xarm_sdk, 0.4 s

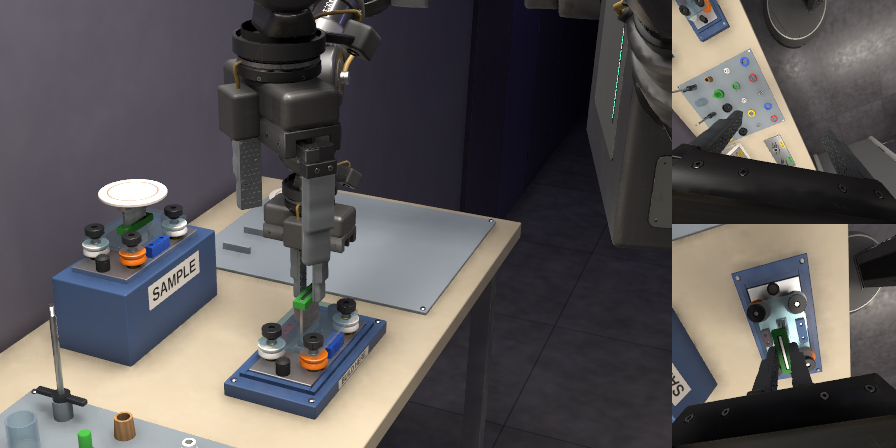R 473 -78 106, 0 0 -100, -96 27 0, 16. L 420 360 400, 0 0 -100, -61 79 0, 110. Camera 267 1093 728, 13 -90 -41, -99 -15 1
right.set_servo_cartesian([472.9, -77.9, 105.8, -180.0, 0.0, -105.5])
right.set_gripper_position(125)
left.set_servo_cartesian([419.5, 359.9, 399.6, -179.8, -0.1, -142.3])
left.set_gripper_position(850)

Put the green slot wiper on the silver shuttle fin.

right.set_servo_cartesian([472.6, -77.6, 95.4, -179.9, 0.1, -105.5])
right.set_gripper_position(64)
left.set_servo_cartesian([419.5, 359.6, 399.7, -179.8, -0.1, -142.3])
